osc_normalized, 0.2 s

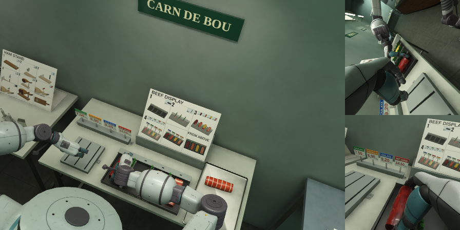R 605 231 55, 4 38 -93, 100 5 6, 119, tips 22 -18 149, 29 135 150, 6 133 153. L 544 444 144, 50 2 -87, -5 100 0, 23, tips 21 -36 153, 30 -79 154, 6 -79 155. Base. Camera -109 -258 1492, 63 20 -75, 41 -90 11

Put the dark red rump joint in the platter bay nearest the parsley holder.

[0.001, -0.002, 0.001, 0.000, 0.000, 0.000, -1.00, 0.003, -0.006, -0.002, 0.003, 0.006, -0.001, 0.001, 0.007, -0.006, -0.020, -0.231, -0.007, -0.003, -0.018, 0.000, 0.62, 0.000, 0.000, 0.000, 0.000, 0.000, 0.000, 0.000, 0.000, 0.000, 0.000, 0.000, 0.000]
